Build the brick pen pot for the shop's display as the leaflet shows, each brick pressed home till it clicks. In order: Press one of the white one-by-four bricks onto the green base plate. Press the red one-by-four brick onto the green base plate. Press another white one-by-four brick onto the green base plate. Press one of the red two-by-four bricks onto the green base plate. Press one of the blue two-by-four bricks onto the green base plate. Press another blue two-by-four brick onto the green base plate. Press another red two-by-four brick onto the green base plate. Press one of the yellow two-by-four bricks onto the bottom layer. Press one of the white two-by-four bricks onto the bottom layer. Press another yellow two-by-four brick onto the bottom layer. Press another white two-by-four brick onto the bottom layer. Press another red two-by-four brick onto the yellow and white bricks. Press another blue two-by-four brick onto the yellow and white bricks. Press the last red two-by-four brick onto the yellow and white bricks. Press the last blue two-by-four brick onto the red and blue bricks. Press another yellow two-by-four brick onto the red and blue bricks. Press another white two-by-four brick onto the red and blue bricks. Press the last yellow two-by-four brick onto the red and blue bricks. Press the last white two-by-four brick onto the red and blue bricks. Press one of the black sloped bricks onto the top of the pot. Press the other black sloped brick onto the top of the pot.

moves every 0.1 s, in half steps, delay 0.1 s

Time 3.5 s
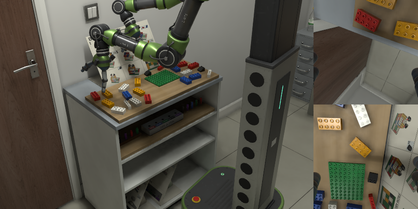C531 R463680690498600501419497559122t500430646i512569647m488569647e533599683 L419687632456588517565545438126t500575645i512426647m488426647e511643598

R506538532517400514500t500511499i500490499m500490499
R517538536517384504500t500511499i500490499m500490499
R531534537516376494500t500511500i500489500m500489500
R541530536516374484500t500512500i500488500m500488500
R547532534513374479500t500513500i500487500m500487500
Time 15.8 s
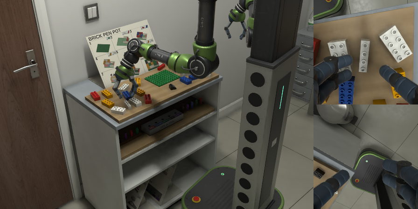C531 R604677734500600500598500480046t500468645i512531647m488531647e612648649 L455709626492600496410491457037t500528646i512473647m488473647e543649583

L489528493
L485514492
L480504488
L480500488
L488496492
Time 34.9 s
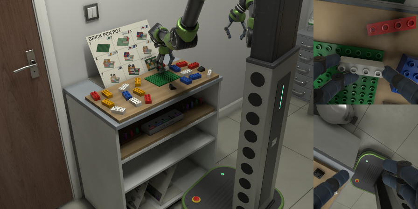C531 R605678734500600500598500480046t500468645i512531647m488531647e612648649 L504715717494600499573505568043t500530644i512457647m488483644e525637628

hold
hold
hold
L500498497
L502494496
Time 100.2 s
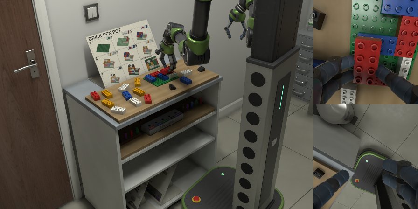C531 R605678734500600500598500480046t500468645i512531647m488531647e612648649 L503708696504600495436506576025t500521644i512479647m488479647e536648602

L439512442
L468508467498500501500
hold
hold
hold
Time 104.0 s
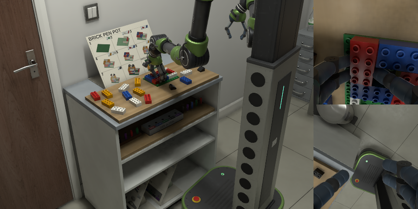C531 R605677734500600500598500480046t500468645i512531647m488531647e612648649 L495718690517599498437512577024t500516641i512475646m488475647e534648601

hold
L505534488
hold
hold
hold
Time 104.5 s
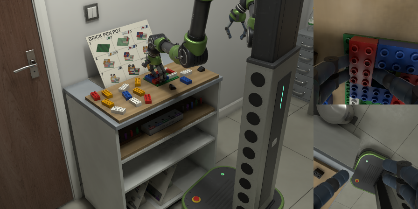C531 R605677734500600500598500480046t500468645i512531647m488531647e612648649 L495718690520598496437516576024t500515640i512474646m488474647e532647602

L507518489496500501500t500488496i500517496m500516496
L508504491496500508500t500499500i500501500m500501500
L508498491496502517500t500501500i500499500m500499500
L509494492498502523500t500502500i500497500m500497500
L508492494499502521500t500503500i500496500m500496500
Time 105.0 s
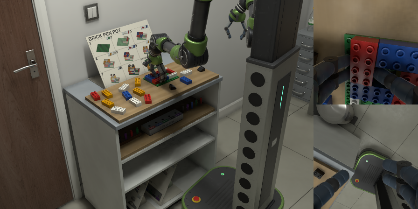C531 R604678734500600500598500480046t500468645i512531647m488531647e612648649 L495718690513599494437513576029t500518641i512472647m488472648e534648601

L508486494501500517500t500506502i500495500m500495500
L503468497502500512500t500511504i500497500m500497500
L505454493499500506500t500511504i500499500m500499499
L510456471492500496500
L521470447487500490500
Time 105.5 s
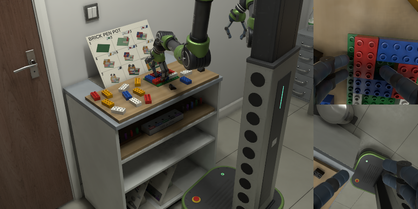C531 R605677734500600500598500480046t500468645i512531647m488531647e612648649 L496712688505600493436508576044t500530645i512469647m488469647e536648598

L519486448488500489500
hold
L507498484
hold
hold
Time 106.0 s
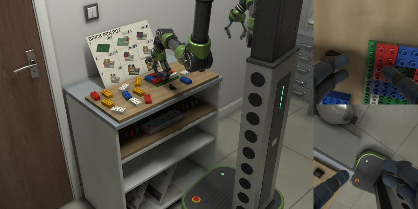C531 R605677734500600500598500480046t500468645i512531647m488531647e612648649 L499710681510599488437515576045t500531645i512469647m488469647e537649595

hold
L502504496
L504510492
L504518492
L502524493
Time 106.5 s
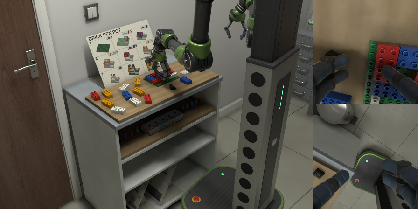C531 R605677734500600500598500480046t500468645i512531647m488531647e612648649 L499711681510599488437515576045t500531645i512469647m488469647e537649594

L502524496
L500524497t500502501
L502528496t500504502
L502532496t500506502
Lt500508503
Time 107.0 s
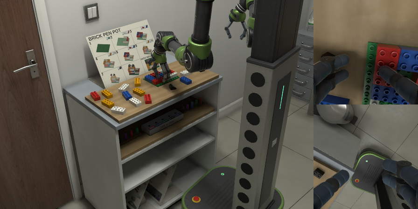C531 R605677734500600500598500480046t500468645i512531647m488531647e612647649 L499713681509599490436513576040t500526643i512469647m488469647e537649594

L504526492495500497500t500510503
L507514489t500512504
L507498489t500514504
L506488492t500514504
L503480495t500513503
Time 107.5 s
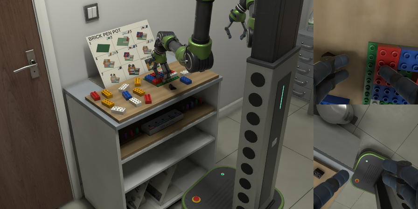C531 R605678734500600500598500480046t500468645i512531647m488531647e612648649 L499712681509599489436514576044t500530646i512469647m488469647e538649594

L500482497t500511502
L500486500
Lt500503500
Lt500500499
Lt500496499
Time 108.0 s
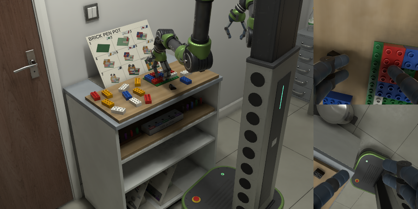C531 R605677734500600500598500480046t500468645i512531647m488531647e612648649 L499710681510599488437516576054t500540647i512469647m488469647e538649594

Lt500493499
Lt500493499
hold
L489492499501490502500t500501499i500497500m500496500
L467482504501474504500
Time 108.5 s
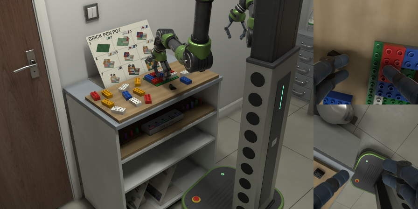C531 R605677734500600500598500480046t500468645i512531647m488531647e612648649 L499710681510599488436516575047t500533646i512469647m488468647e537649594

L437476508502450509500i500497500m500497500
L408476514503426513500
L385480518504408515500t500501500
L374482521506400513500
L379486520507402512500
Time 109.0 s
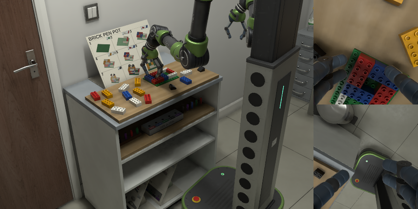C531 R604677734500600500598500480046t500468645i512531647m488531647e612648649 L482706684508600494408509538053t500536645i512466647m488466647e532647603

L392488517506414511500
L421490511505434509500
L451492504
hold
hold
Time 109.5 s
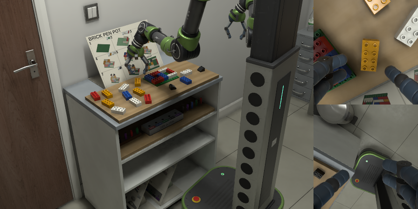C531 R604678734500600500598500480046t500468645i512531647m488531647e612648649 L467705686504600500400504497053t500536645i512466647m488466647e525644612

L499498498
hold
hold
L500534500t500495500i500505500m500505500
L500566500
L499582498t500495500i500505500m500505500
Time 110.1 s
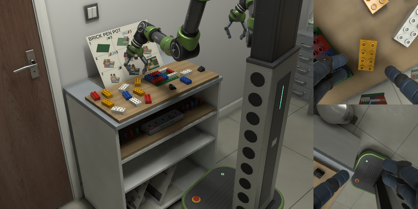C531 R605677734500600500598500480046t500468645i512531647m488531647e612648649 L466707687504600500400504496049t500534645i512468647m488467647e525643613

L500574497t500495500i500505500m500505500
L500548497t500495500i500506500m500505500
Lt500495500m500505500
L502508499t500495500i500505500m500505500
Lt500495500i500506500m500505500
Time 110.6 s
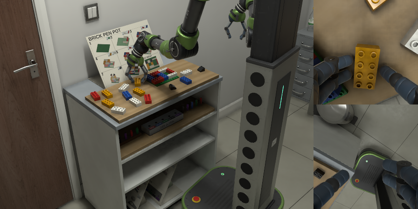C531 R604678734500600500598500480046t500468645i512531647m488531647e612648649 L466718686504600500400504496034t500526645i512475647m488475647e524643614

Lt500495500m500505500
L502496499t500499500i500502500m500505500
L500476497t500494498i500505498m500504498
L500458497t500481493i500515495m500514495
L500458497t500470486i500524491m500522491
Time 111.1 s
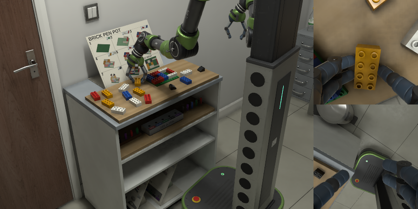C531 R605678734500600500598500480046t500468645i512531647m488531647e612648649 L466718687504600500400504496029t500524646i512478647m488478647e524643614

L500472497500498500500t500468483i500526489m500525490
Lt500469484i500527489
hold
Li500527488m500526489
hold
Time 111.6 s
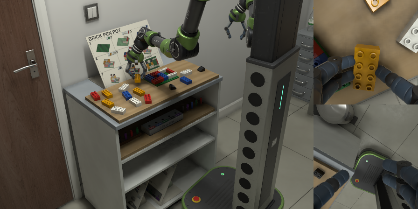C531 R605678734500600500598500480046t500468645i512531647m488531647e612648649 L466712686504600500400504496025t500521644i512479647m488479646e525643613

L503496500
L516482507500492500500
L534466519502480499500
L565462537502460499500
L592466554500442497500
L612474566499430496500
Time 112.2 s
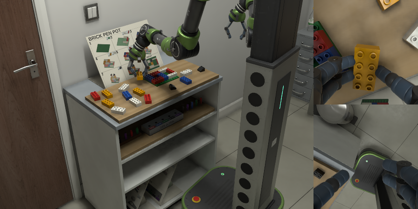C531 R604677734500600500598500480046t500468645i512531647m488531647e612648649 L472708690504600501402504483025t500521644i512479647m488479646e526642617

L619480568499426496500
L609484563499432496500
L592488551497442497500
L561492533497462497500
hold
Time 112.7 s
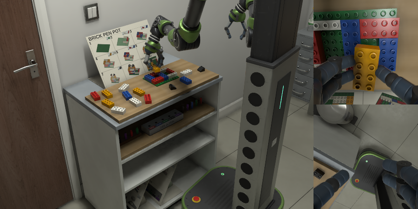C531 R605678734500600500598500480046t500468645i512531647m488531647e612648649 L493705703505600503419506442025t500521644i512479647m488479646e528637630

hold
hold
L502498499
hold
L502502499t500471486i500528488
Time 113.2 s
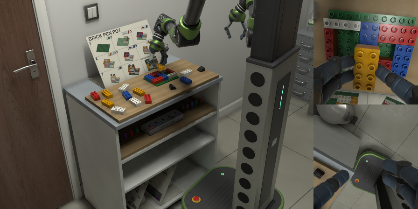C531 R605678734500600500598500480046t500468645i512531647m488531647e612648649 L495705704506600503422506437025t500521644i512479647m488479646e529636631

L500514497502498499500
L500526497
L499532498
L499530498
L500524497
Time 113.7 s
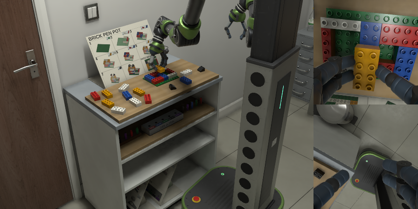C531 R605678734500600500598500480046t500468645i512531647m488531647e612648649 L495709704507600503423507437025t500521644i512479647m488479646e528635632

L500518497
hold
hold
L500502497
hold
L500502497
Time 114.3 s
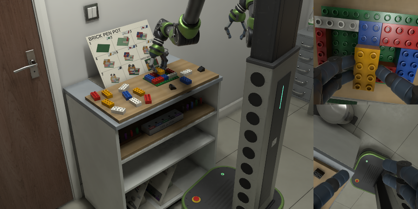C531 R605678734500600500598500480046t500468645i512531647m488531647e612648649 L495711704506600503423507437025t500521644i512479647m488479646e528635632

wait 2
L502508496502500499500
L501514494
L499520493502500496500
L500526490502500496500
L500530490502500496500
L500532487
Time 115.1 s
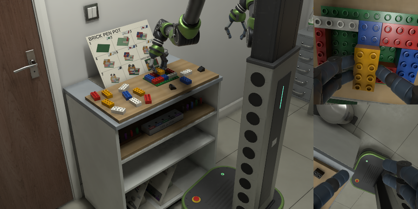C531 R605677734500600500598500480046t500468645i512531647m488531647e612647649 L495712704508600505423509437025t500520644i512479646m488478646e527635632

L501530489t500471485i500527489
L501530489
hold
hold
L503516495t500479491i500522492m500521493
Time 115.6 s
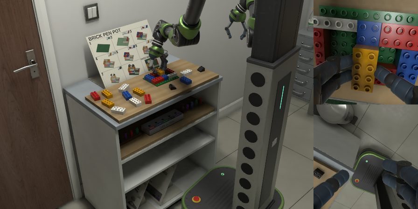C531 R605678734500600500598500480046t500468645i512531647m488531647e612648649 L495713704508599506423510437024t500518642i512477646m488477646e527635632

L503504497496500501500t500493498i500508498m500508498
L504498499t500501500i500499500m500499500
L503496500495500504500t500502500i500498500m500498500
L503492500t500503500i500497500m500497500
L502488499t500503500i500496500m500496500
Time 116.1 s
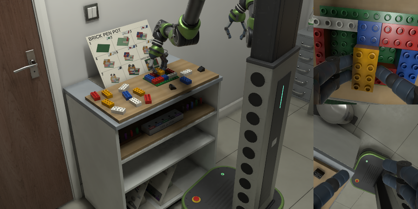C531 R604678734500600500598500480046t500468645i512531647m488531647e612648649 L495713704508600504423509437029t500521642i512475647m488475646e528635632

L499470496500502503500t500512502i500490500m500491500
L490456488501508502500t500515503
L459452466501530502500t500511502i500494500
L423458442500552503500t500504501
L394472422501570504500
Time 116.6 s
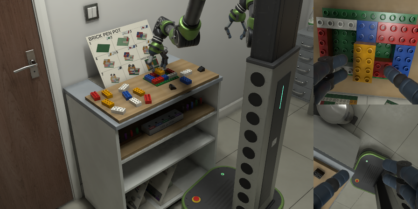C531 R605678734500600500598500480046t500468645i512531647m488531647e612648649 L492706702506600504418507443052t500536645i512466647m488466646e528638626

L379484411501580504500
L374494405501584504500
L373500403501586507500
L373502403501586507500t500501500
L376504408501584507500
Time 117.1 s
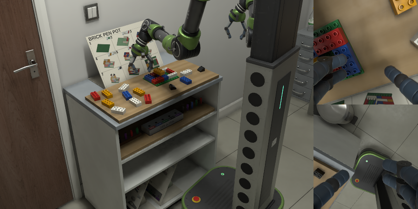C531 R604677734500600500598500480046t500468645i512531647m488531647e612648649 L468704685506600501400506494052t500535645i512466647m488466646e526645610

L387502417501574504500
L406502430501562504500
L438500453501542504500
hold
L488498489
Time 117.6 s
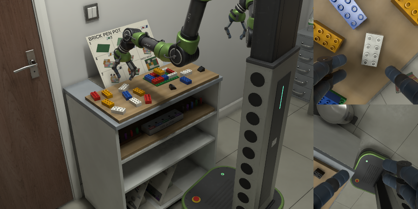C531 R604677734500600500598500480046t500468645i512531647m488531647e612648649 L449705671504600499407504537053t500536645i512466647m488466646e524646603

hold
hold
hold
L502534499t500496500i500504500m500504500
L502564499t500495500i500505500m500505500
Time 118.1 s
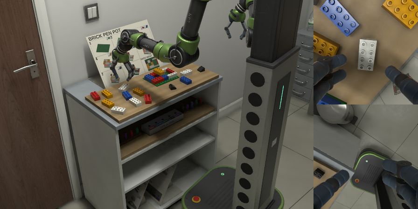C531 R605677734500600500598500480046t500468645i512531647m488531647e612648649 L449705671503600499408503539053t500536645i512466647m488466646e524646603

L502580499i500505500
L502572499500500500500t500496500i500505500m500505500
L502550499t500496500i500505500m500505500
Lt500496500i500505500m500505500
Lt500496500i500505500m500505500
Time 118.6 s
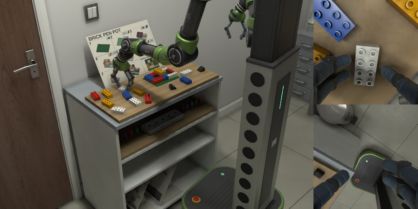C531 R604677734500600500598500480046t500468645i512531647m488531647e612648649 L449718671503600498408504539039t500529645i512473647m488473646e522645604

Lt500496500i500505500m500505500
Lt500496500i500505500m500504500
L502496499t500496500i500505500m500505500
L502476499t500499500i500505500m500505500
L502456499t500495499i500504499m500504499
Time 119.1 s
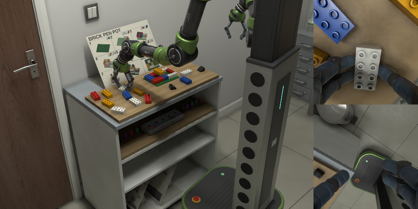C531 R605677734500600500598500480046t500468645i512531647m488531647e612648649 L449718671503600499408504539029t500525645i512479647m488479647e523645604

L502458499t500482493i500513495m500512495
L502472499t500470486i500522490m500521491
Lt500468484i500525489m500524490
Lm500525490
Li500526489
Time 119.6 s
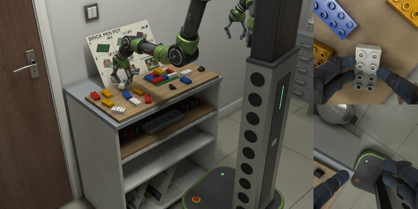C531 R605677734500600500598500480046t500468645i512531647m488531647e612648649 L449713671503600499408503539025t500522644i512480646m488480646e523646603

Lt500470486
L503494500
L513482510500506500500
L530468524500512500500
L558464548499524498500
L585468567499532498500
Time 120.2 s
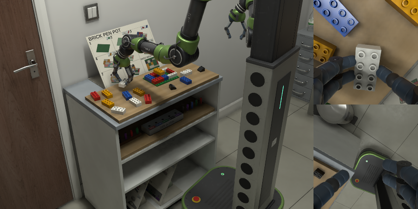C531 R604677734500600500598500480046t500468645i512531647m488531647e612648649 L451710673503600498410504542025t500522644i512480646m488480646e524646603

L601476580499540498500
L608484587499542498500
L610488588497544497500
L610490588497544497500
L596492578497538497500
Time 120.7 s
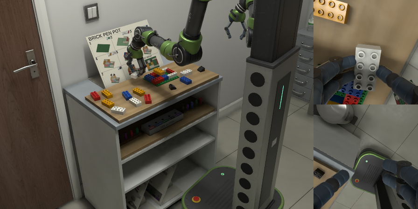C531 R605678734500600500598500480046t500468645i512531647m488531647e612648649 L470706689503600496424505565025t500522644i512480646m488480646e528646607

L581492566499532498500
L553494542500522497500
L531496521
hold
hold
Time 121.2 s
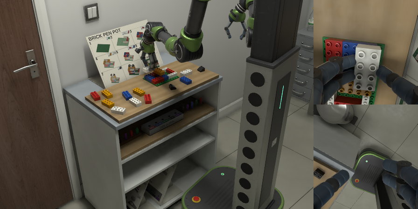C531 R605678734500600500598500480046t500468645i512531647m488531647e612648649 L483705700504600494437507577025t500522644i512480646m488480646e529645611

hold
hold
L502514499
L503528500502500499500
L503534500
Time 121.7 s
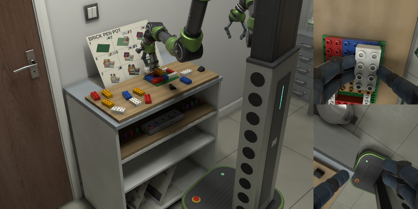C531 R605678734500600500598500480046t500468645i512531647m488531647e612648649 L483707700504600494437507577025t500522644i512480646m488480646e529645611

L504530502
L503524500
L503518497
L503512497
hold
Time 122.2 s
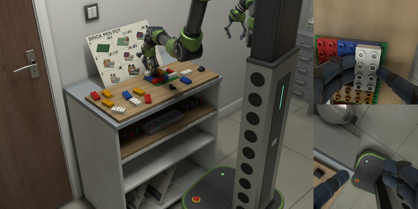C531 R604677734500600500598500480046t500468645i512531647m488531647e612648649 L484711700505600495437507577025t500522644i512480646m488480646e529644611

hold
hold
L500510497499500498500
L500516497497500497500
L502522496496500498500
L502528496495500497500t500471487i500527488m500526489
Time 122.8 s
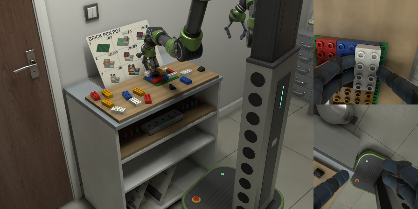C531 R605677734500600500598500480046t500468645i512531647m488531647e612647649 L484712700505600494437508577025t500521644i512480646m488480646e528644612

L501532494
L501532494t500470486i500526489m500525490
L502530493
hold
hold
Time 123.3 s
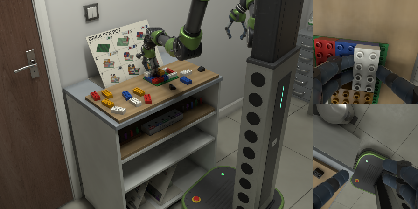C531 R605677734500600500598500480046t500468645i512531647m488531647e612647649 L484713700506600493437509577025t500520643i512479646m488479646e528643614

hold
L502516493t500485495i500514496m500514496
L503506495500500500500t500501500i500501500m500501500
L503500495501500502500t500502500i500499500m500499500
L503496495t500503500i500498500m500498500
L502492496503500503500t500502500i500496500m500497500
L502486496t500508501i500490500m500491500
